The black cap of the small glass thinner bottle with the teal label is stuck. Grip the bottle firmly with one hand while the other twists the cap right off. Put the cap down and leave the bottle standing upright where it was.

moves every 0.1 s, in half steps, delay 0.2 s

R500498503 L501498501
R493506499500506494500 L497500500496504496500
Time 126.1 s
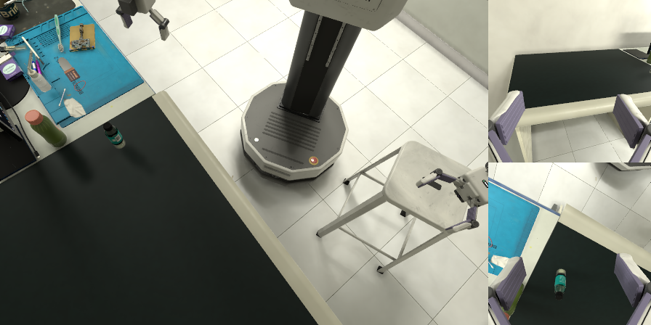C567 R441660411500600500593500464096e434574483 L605658292408507463462500593096e679587347

R483516492500514489500 L489504497490512490495
R471526487498522482500 L480508492484518485500
R464532483499526477500 L474510489481522479500
R463534481499528475500 L473510491480524478500
R466532481499528475500 L474512492480526478495
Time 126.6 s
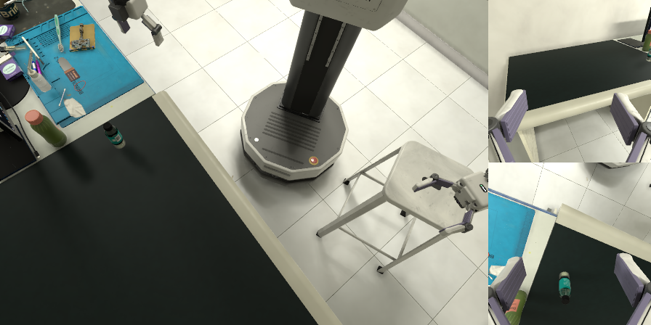C567 R438663409507600499589493455096e432577482 L603659291406510469470509595091e675587344

R468532481499530475500 L476514494480526478500
R468530481499530475500 L474514492481526476500
R470530480498530476500 L473514494481526476497
R471530481498528476500 L472514495481526479495
R471530481498528476500 L473514497481526479500
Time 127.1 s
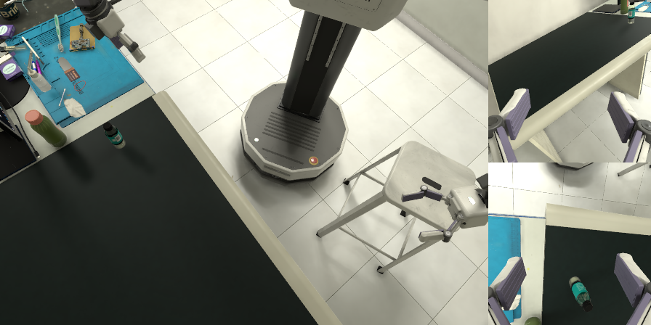C567 R427673403533594493568472432096e429581473 L595664288405528490500532595084e661585339

R474528481498530476500 L473516497484526479497
R475528482499530475500 L473516497484528479500
R477526481499530475500 L470516497482528481500
R478526482499530475500 L470516497481528479500
R478526482499530475500 L470516497482528478495
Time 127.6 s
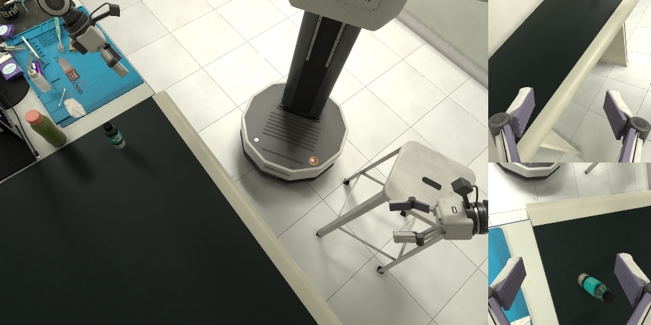C567 R420681398551584482539459418096e427586461 L587668287411545508530544585078e647584335

R480524484498530476500 L472516498484528479500
R481524482498530476500 L470518499484528479500
R484524482498528476500 L469516498482528481500
R484524482499530475500 L467516497482528481495
R485522483499530475500 L467516497484530482500
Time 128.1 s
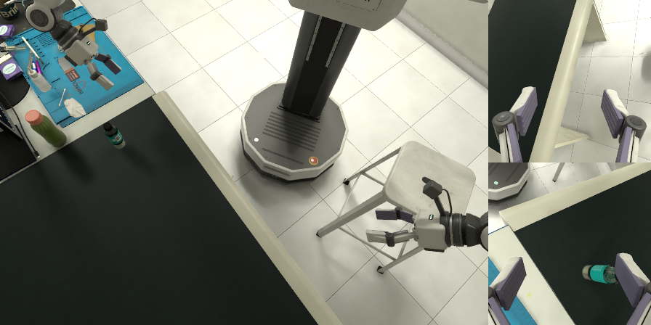C567 R413689392562571466506453412096e426597450 L578673286425563521558547566073e632586333

R487520482499530475500 L467514500485530481500
R488520483499530475500 L465514500482528481500
R490522485498530476500 L463512498482528481495
R490522485496530475500 L462512500482530481500
R490520485498530473500 L460512501482530481500
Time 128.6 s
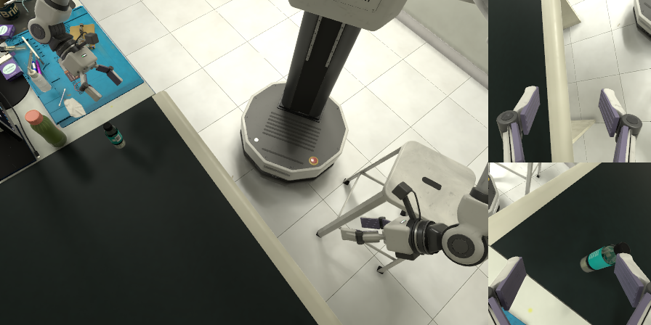C567 R409695387565555449471455415096e426610442 L568677285444579527581543540065e617589333

R492520485499530475500 L458512501481530482500
R492518485499530475500 L455510501483528484495
R494516486499530475500 L453508503483528484500
R497518486499530475500 L453506503481528482500
R497518486499530475500 L449506504481530482500
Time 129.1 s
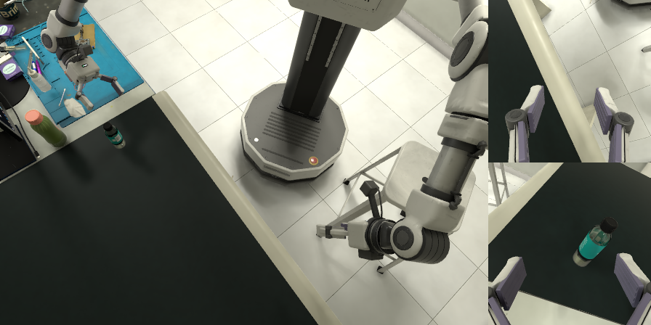C567 R406702383561539431440465428096e427624439 L556680285466590526594532510058e601594336

R497518486499530475500 L445504506480530484495
R498516487499530475500 L442502509480530484500
R501516487499530475500 L439500512478530485500
R503514489498530476500 L438496513480528486500
R503514489499528477500 L440496514481526488495
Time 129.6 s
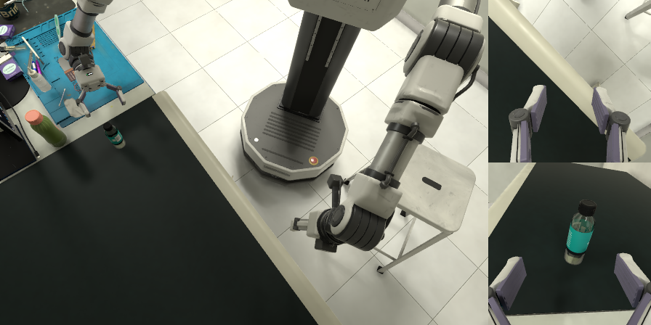C567 R404706379549527417419480445096e428632438 L543682286486597517597517482053e586600341

R503510491501524479500 L444496516481524491500
R503508491501520482500 L451494517483520492500
R504504496500514489500 L468494514489514495500
L489496509
R504496501500502500500
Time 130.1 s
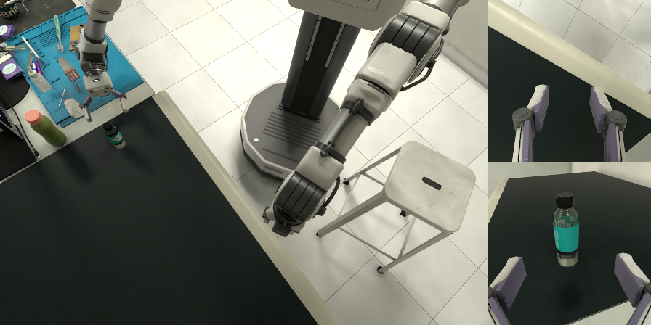C567 R404711376533518407406499467096e429635436 L526681289500600501590501457048e574604349

hold
hold
hold
hold
R504496501 L507498507
R506494503 L509496508
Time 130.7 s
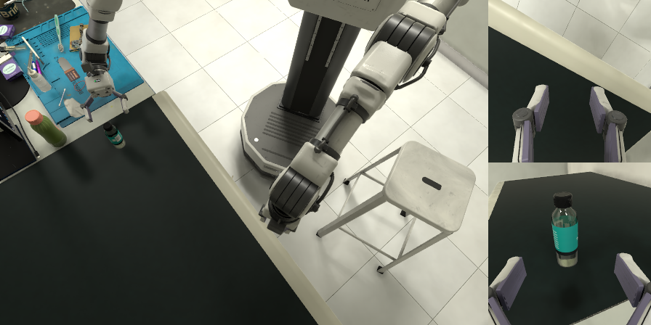C567 R404711376531518407405500469096e429634436 L525681289500600500590500456048e572605350

L507496507
hold
hold
R512502481 L506498503500518500500
R520508461500500500480 L506498503500538500500
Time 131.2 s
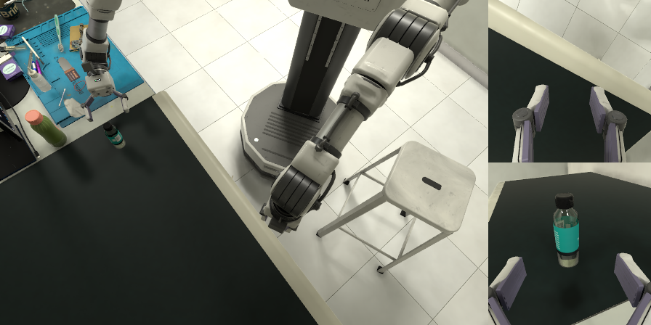C567 R404710376531518407405500468096e429634436 L526681290500600500590500456048e572603350

R525510450 L506498503500560500500
R525510450500500500467 L504498504500576500500
R520506456 L504498504500584500500
R516504463499500501494 L503498506499586501500
R513502474 L504498504499586501500
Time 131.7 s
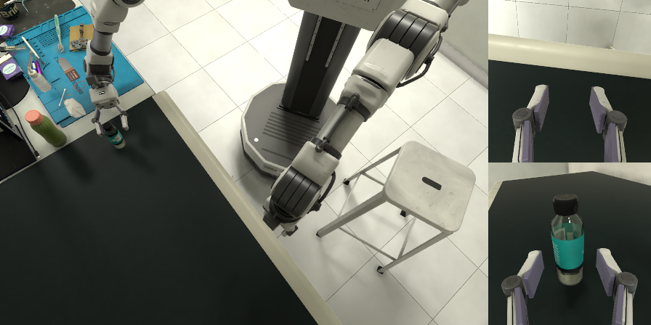C567 R409713365531517407405500468063e432637429 L526681290500600500560500420048e572603350

R509500481500500500460 L504498504500584500500
R505498491500500500460 L504498504500568500500
R506498497500500500460 L504498504500550500500
R504496501500502500490 L504498504500528500500
R503498503500502500490 L504498504
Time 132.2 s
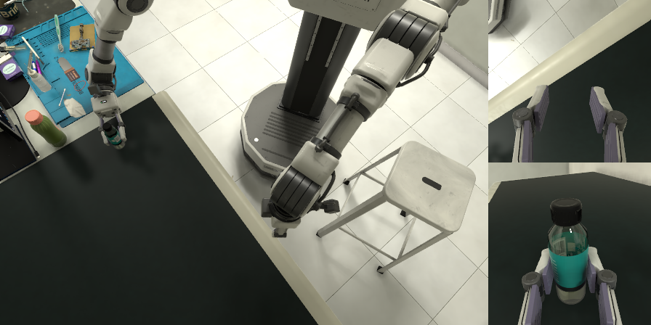C567 R411714359532517407405500468034e435639425 L526681290500600500493500400048e572603350

R501498501500500500490
hold
hold
hold
R503484503
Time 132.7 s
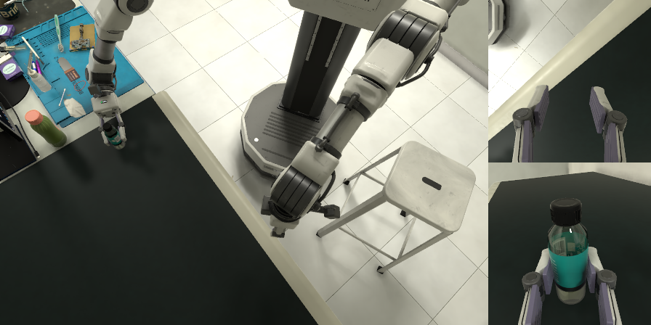C567 R411714359531517407405500468033e435639425 L526681290500600500485500401048e572603350

R503472503
R503466500
R504468501
R503478503
hold
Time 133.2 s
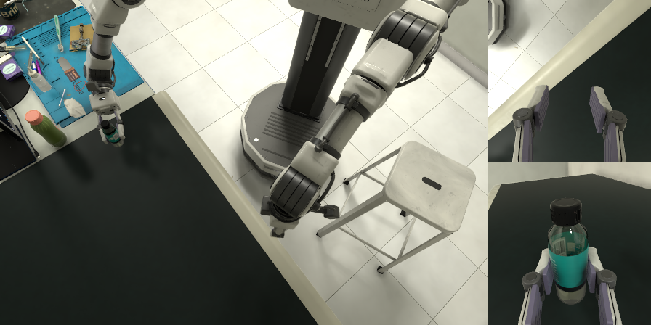C567 R411710359531517407405500468033e434634426 L526681290500600500486500401048e572603350

hold
hold
R522496491 L504498504499508501500
R545496476 L504498504499518501500
R567494461499498501500 L504498504500530500500
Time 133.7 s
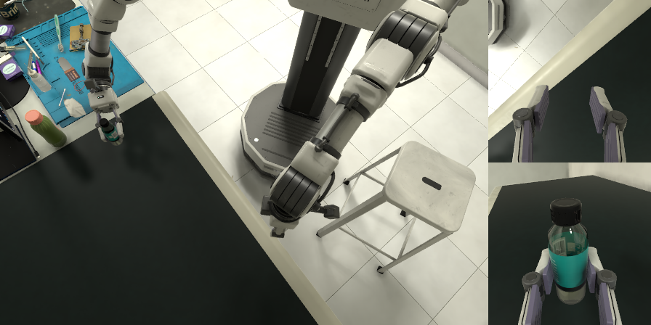C567 R411708359531517407405500468033e433631426 L526681290500600500485500401048e572603350

R581496455500496500500 L506500503500538500500
R592498449500494500500 L506498503500542500500
R596496445500492500500 L504496504500544500500
R599496445500492500500 L504498504500544500500
R599496445500492500500 L504498504499542501500
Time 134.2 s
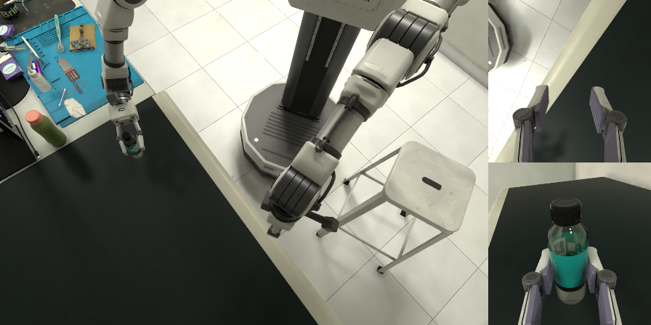C567 R430708347534517407406500466033e437626417 L526681290500600500456500410048e572603350

R599496445500494500500 L504498504499542501500
R599498445500494500500 L504496504500544500500
R599498445500492500500 L504498504500542500500
R599496445500492500500 L504498504500542500500
R596496445499494501500 L504498504500542500500
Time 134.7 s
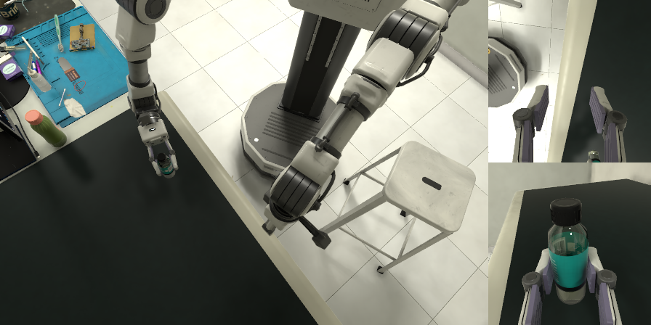C567 R455708332539517410408500460033e449624401 L526681290500600500424500435048e572603350

R596496445499494501500 L504498504500542500500
R598496446500492500500 L504498504499542501500
R599496445500492500500 L503498506499542501500
R599498445500494500500 L504498504500542500500
R598498446500494500500 L504498504500544500500
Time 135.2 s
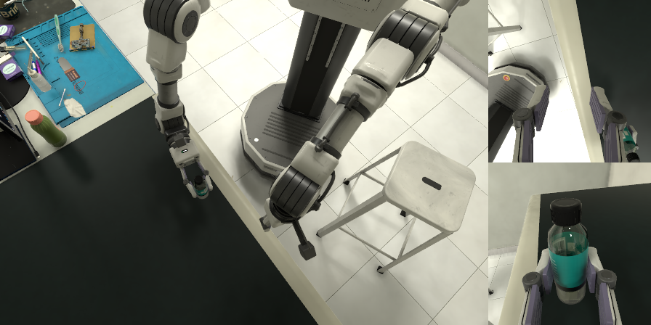C567 R481708316545517413411500454033e467623388 L526681290500600500405500468048e572603350

R599498445500494500500 L504498504500544500500
R599498445500494500500 L504496504500542500500
R595496446500494500500 L504498504500542500500
R590496448500494500500 L504498504500542500500
R581498455500496500500 L503498506500542500500
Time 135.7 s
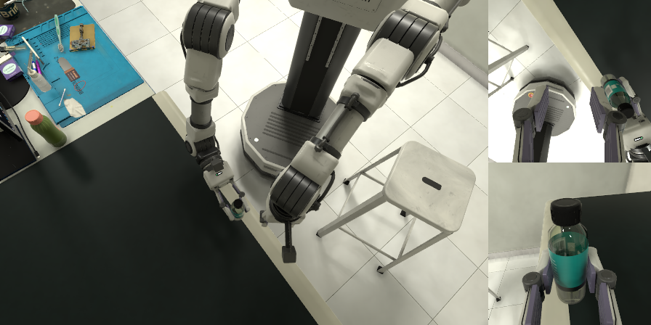C567 R506708301551517415414500449033e486626379 L526681290500600500400500507048e572603350

R570498461500496500500 L503498506500540500500
R556496470 L503498506499534501500
R540496478500498500500 L503498506499524501500
R522498488 L503496506500514500500
hold
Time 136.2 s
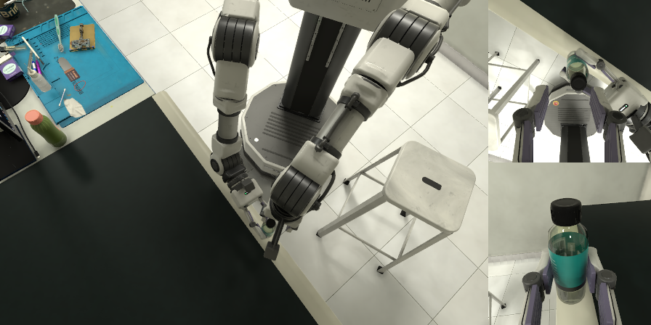C567 R525708290554517418416500445033e500631376 L526681290500600499409500541048e572603351

hold
hold
hold
hold
hold
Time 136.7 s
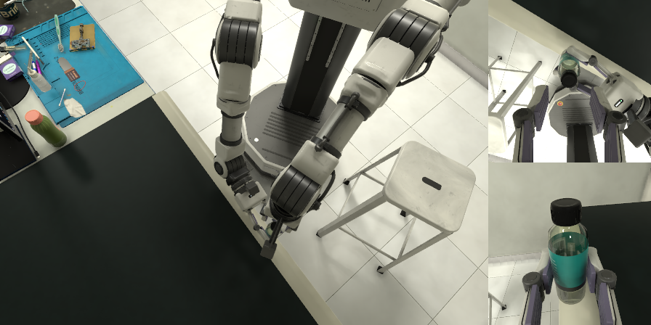C567 R526708288554517418416500445033e502632376 L526681290500600500410500544048e572603351

R499496504
hold
hold
hold
L501516501500500500492
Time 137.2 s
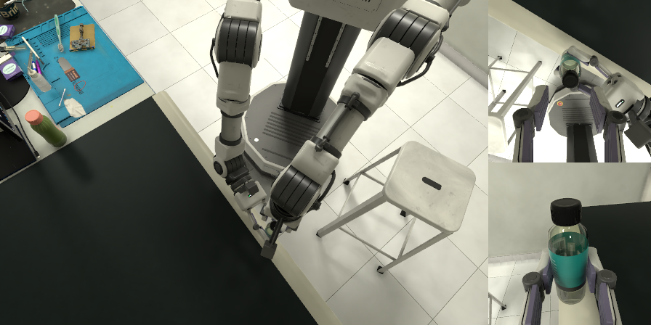C567 R526708289554517418416500445033e502631376 L526681290500600500410500544048e572603351

L500532500
L501538501
R501498501 L501532501500500503500
L502524504
L503518506
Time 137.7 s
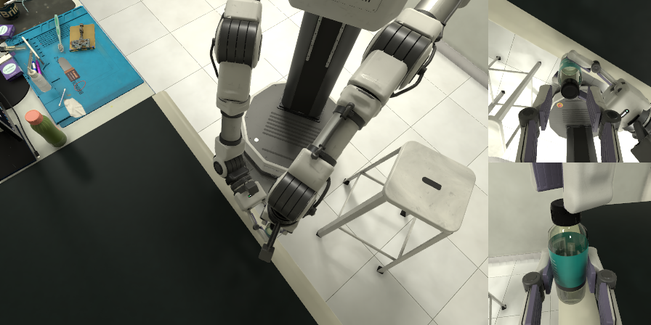C567 R526708289554517418416500445033e502631376 L525687289500600500410500544040e572609350

hold
hold
hold
L503498506500500500460
hold
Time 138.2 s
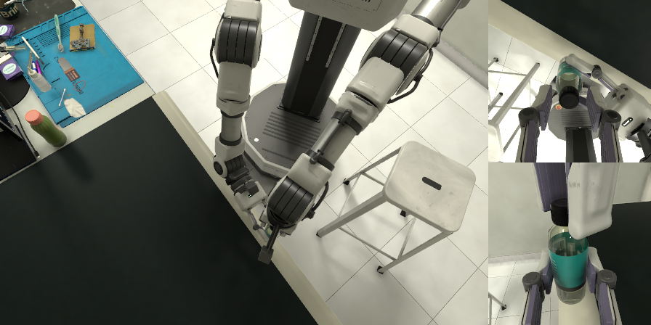C567 R526708289554517418416500445033e502632376 L525690289499600500410499544040e572612349

L506500505
hold
L504498507
hold
hold
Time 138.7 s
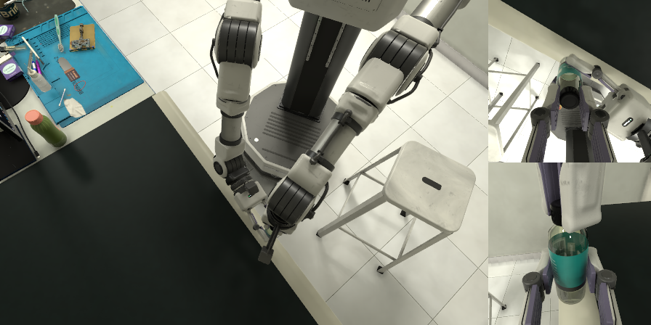C567 R526708289554517418416500445033e502632376 L525691289499600500410499544022e572613349

hold
hold
L503498506500482500500
L504498507500462500500
L504498507500440500500
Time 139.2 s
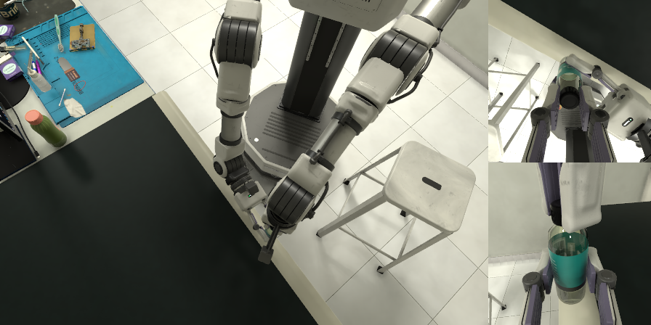C567 R526708289554517418416500445033e502632376 L525691289499600500410499543022e572613349

L504498507500420500500
L503498506500404500500
L503498506500392500500
L503498506500388500500
L503498506501388501500
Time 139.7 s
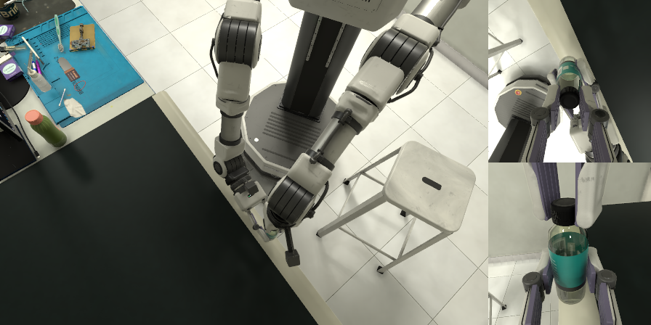C567 R526708289554517418416501445033e502632376 L525690289500600500403500477022e572612349

L503498506501388501500
L503498506501388501500
L502498507500388500500
L502498507500388500500
L502498507500388503500
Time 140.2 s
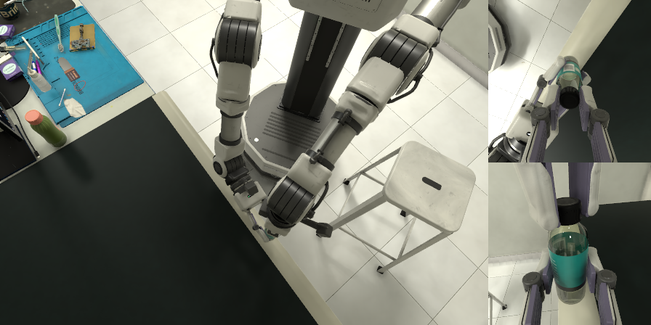C567 R526708289554517418416501445033e502632376 L525690289500600500459500409022e572612349

L502498504500388503500
L502498504500388503500
R504496504499498501500 L502498504500388503500
L502498504500388503500
L502498504499388501500
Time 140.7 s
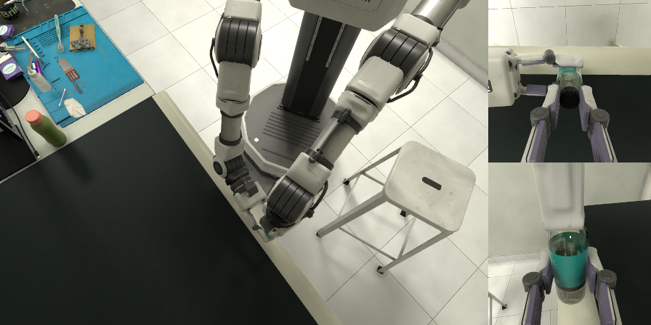C567 R526708288554518418416501445033e502631376 L525690289500600500556500417022e572612349

L503498503499388501500
L503498503499388501500
L503498503499386501500
L503498503499386501500
L503498503499388501500
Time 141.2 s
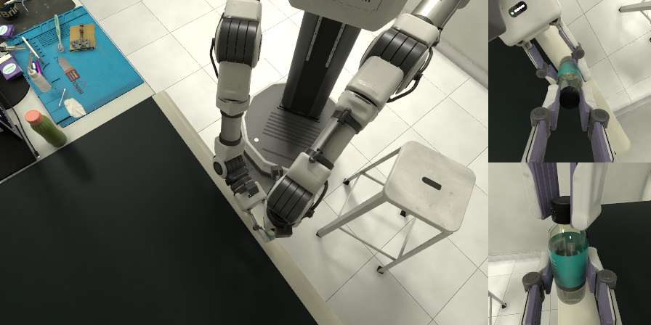C567 R526708288554518418417500445033e502631376 L525690289501600501599499515022e572612349

L503498503499388501500
L503498503499386501500
L503498503499388501500
L503498503500388500500
L504498504499388499500
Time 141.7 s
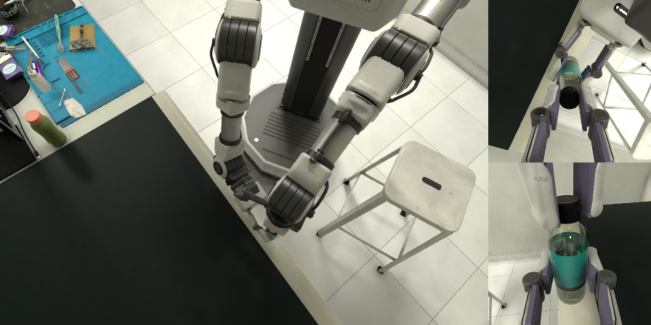C567 R526708289555518418417500445033e502631376 L525690289500600501548499588022e572612349

R500498503 L504500504499392499500
L504498504497402500500
L504498504500422500500
L504498507500446500512
L504498507499470499500
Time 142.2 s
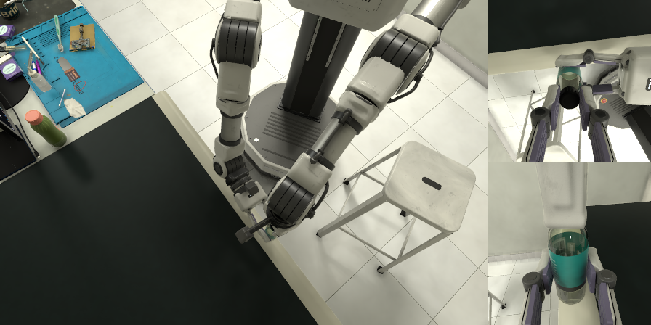C567 R526708289555517418417500444033e502632376 L525690289499600500455499589022e572612349

hold
hold
L502498504499502501500
L502498504493510510500
L503496506488520516500
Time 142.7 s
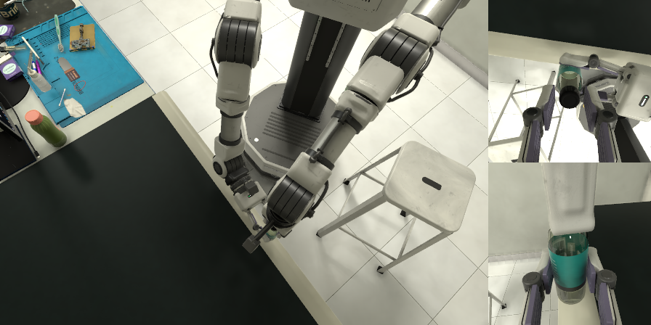C567 R526708289555517418417500445033e502632376 L525690289500600500433500574034e572612349

L503494506484526520500
L502494504484528523500
L503494503485528524500
L503494503487528526500
L501494501487528526500
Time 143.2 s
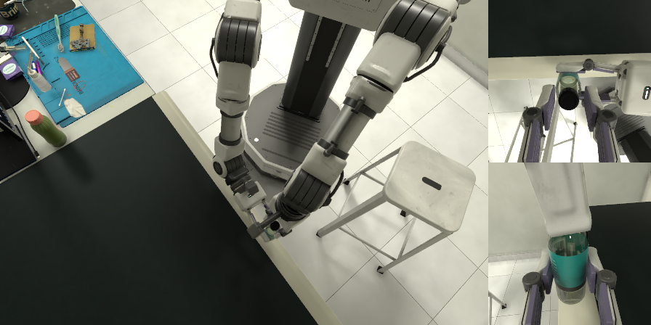C567 R526708289555517418417500445033e502632376 L525690289483598490449500586034e573597351

L501496501489528526500
L503496503489528526500
L503496503491528527500
L502496504492528529500
L500496503494528530500
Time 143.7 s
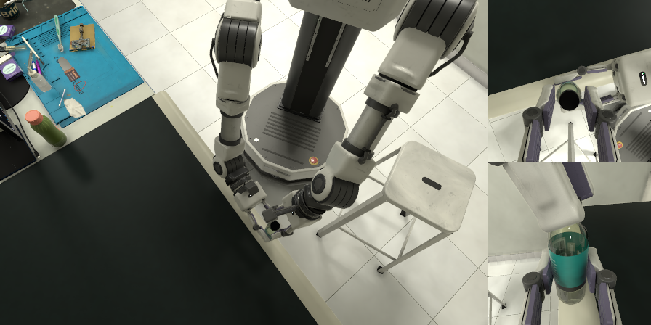C567 R526708289555517418417500445033e502632376 L525689289458590488472500596034e578590350

L502498504495528528500
L504498504497528527500
L506498503498528528500
L506498503499526527500
L506498503502524524500
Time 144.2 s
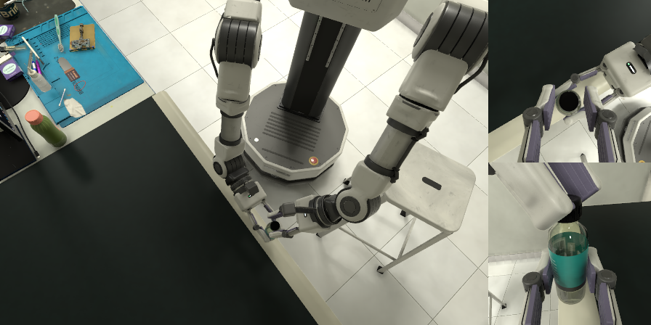C567 R526708289555517418417500445033e502632376 L526689289435576498497500600034e586592344

L504498504502520518500
L503500503500510511500
L500498503
hold
L500498506500502500466
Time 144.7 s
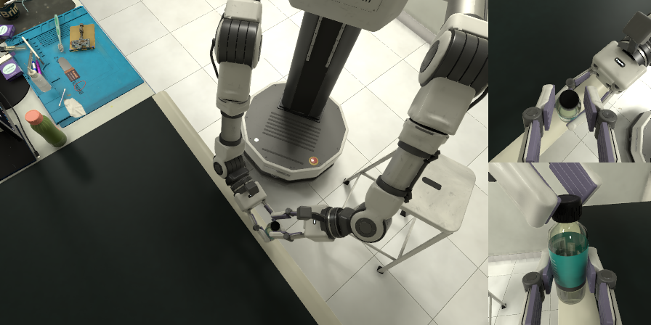C567 R526708288555517418417500445033e502632376 L527689289424564510513500599034e592601338

hold
L500498503500500500500
hold
L500498503500496500500
L499498504500484500500
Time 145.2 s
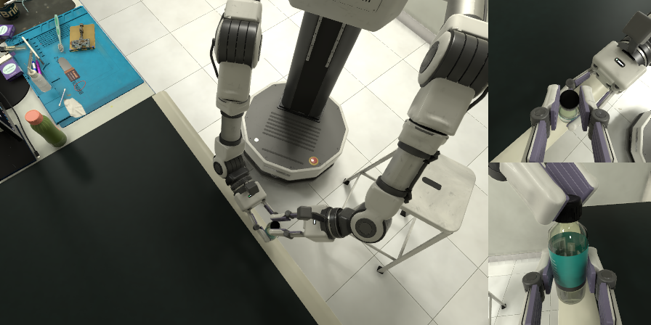C567 R526708289555517418417500445033e502632376 L527689289424564510513500599022e592601338

L499496504500470500500
L500496506500462500500
L500496506500460500500
L500498506500460500500
L499498504500460500500
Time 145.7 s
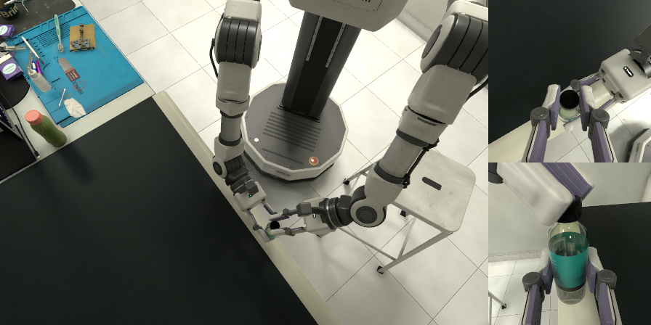C567 R526708289555517418417500444033e502632376 L526689289423564493491500600022e590595340

L499498504501460501500
L499498504501460501500
L499498504500462500500
L500496503500464500500
L502494504500476500500
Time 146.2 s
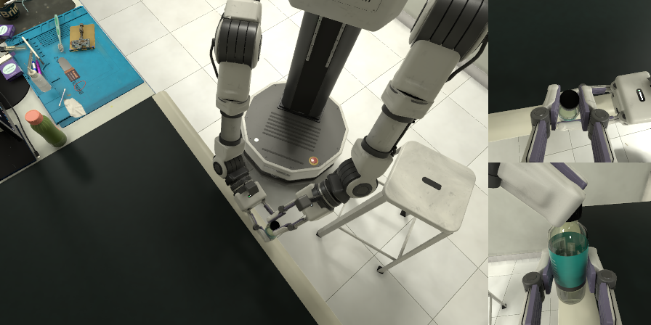C567 R526708289555517418417500445033e502632376 L526689290431564466456499590022e583588347

L500490503
hold
hold
L500498503500500500500
hold
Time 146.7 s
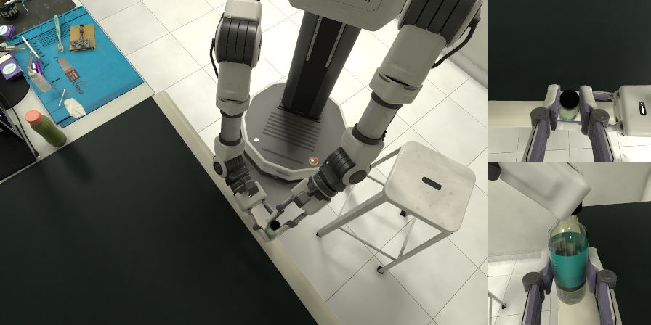C567 R526708289555517418417500445033e502632376 L526688290437564457443500582022e578585351

L502496504
L502488504
R499498504 L501480501
R483496515500502500500 L497480500
R461496527500504500500 L496486499
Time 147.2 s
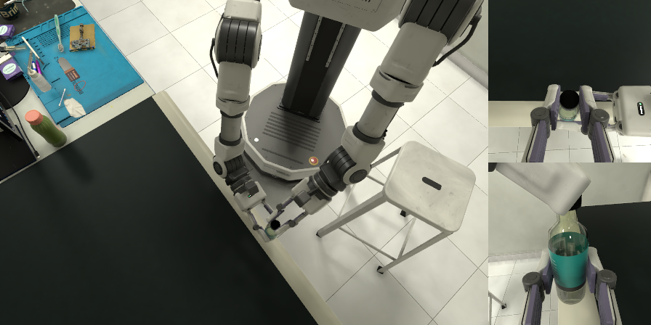C567 R526708289555517418417500445033e502632376 L526686290437564457443500582022e578584352

R437498540500504500500 L490498496
R421500549500504500500 L484510491
R414498553500506500500 L480518486
R412498555500506500500 L478520485
R410498558500506500500 L478522485
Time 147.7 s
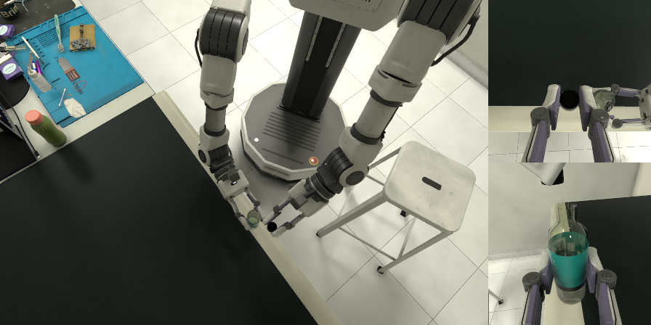C567 R514708296552518416415500447033e494628377 L524685288437564457443499583022e578585352

R407498558499506499500 L475524482
R408498556499506499500 L471526481
R408498556500506500500 L470530480
R408498556500506500500 L473534480499502499500
R408498559499506501500 L477536481
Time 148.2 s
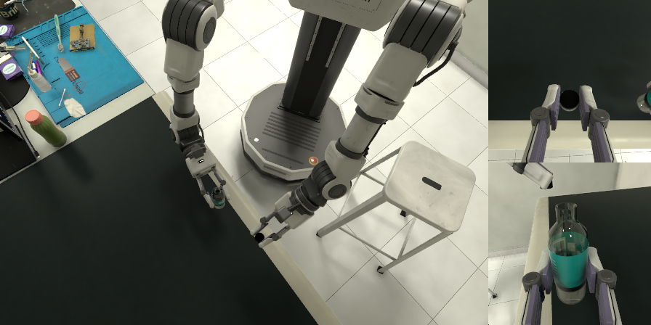C567 R488708312546517413412500453033e476624383 L516693283437564457444499583022e576595349

R410498558499506501500 L483536486499500501500
R407498558500506500500 L486536489
R410498555500506500500 L488534492
R408498556500508500500 L491536495
R411498556500508500500 L496534496
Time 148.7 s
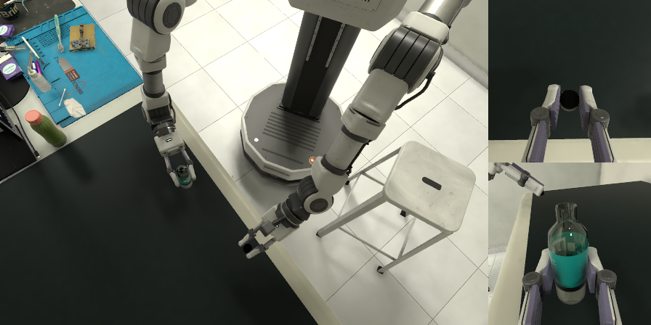C567 R463708327541517410409500458033e458623394 L510703278436564457444500583022e575609347

R410498558500506500500 L497534497
R411498556500506500500 L499530499
R410498558501508501500 L499528501500502500500
R412498555500508500500 L500524503
R418496552499506501500 L503522503
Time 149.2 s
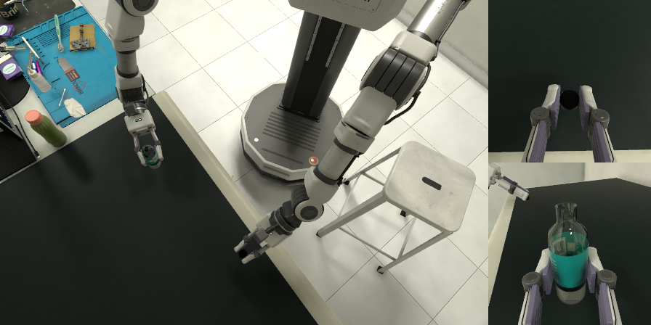C567 R439708342536517408407500464033e443624409 L507712276436564457444500583022e576621346

R424496549499506501500 L504522504
R432498543 L504518504
R440504537 L504516504
R453508530500502500500 L504514507
R467516524 L506512505
